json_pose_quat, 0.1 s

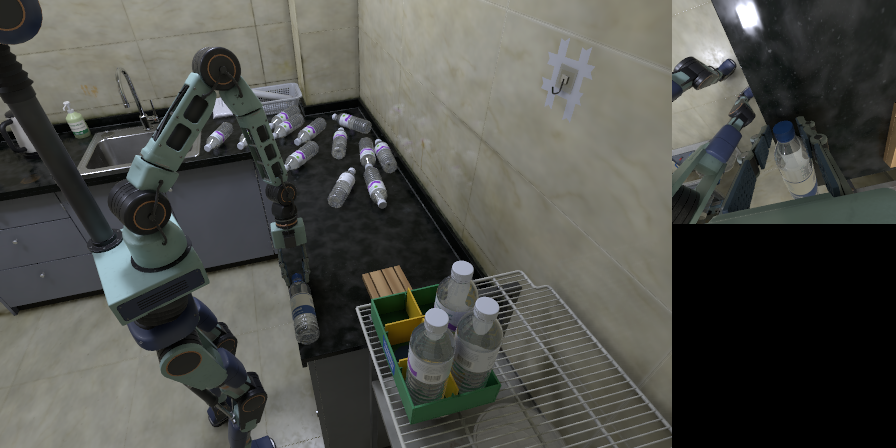R 341 -98 41, -10 -24 -97, 92 -39 0, 45. Base. Camera 17 -870 941, 40 65 -65, 82 -57 -6
{"arm": {"position": [0.341, -0.098, 0.041], "rotation": [0.071, 0.827, 0.547, -0.108], "gripper": 0.045}, "base": [0.000, 0.000, 0.000]}

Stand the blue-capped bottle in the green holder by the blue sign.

{"arm": {"position": [0.341, -0.098, 0.039], "rotation": [0.072, 0.827, 0.547, -0.107]}}
